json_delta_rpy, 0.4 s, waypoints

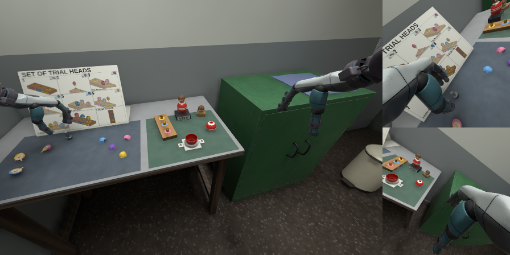R 593 -440 199, 0 0 -100, 100 0 0, 119, tips 21 -14 152, 30 130 154, 6 130 155. L 879 453 87, 0 1 -100, -90 43 0, 59, tips 22 -18 153, 34 -97 154, 9 -97 155. Base. Camera 260 -17 473, 78 -15 -61, -19 -98 0

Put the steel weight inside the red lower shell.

{"right": {"position": {"x": 0.1, "y": 0.0, "z": 0.0}}, "left": {"position": {"x": 1.5, "y": -1.7, "z": -7.3}, "rotation": {"roll": 0.1, "pitch": 0.0, "yaw": 0.0}, "grip": 0.46, "thumb": {"thumb_x": 0.0, "thumb_y": -5.0, "thumb_z": 0.0}, "index": {"index_x": 0.0, "index_y": 3.0, "index_z": 0.0}, "middle": {"middle_x": 0.0, "middle_y": 4.0, "middle_z": 0.0}}, "base": {"forward": 0.1, "left": 0.2, "turn_left": 0.0}}
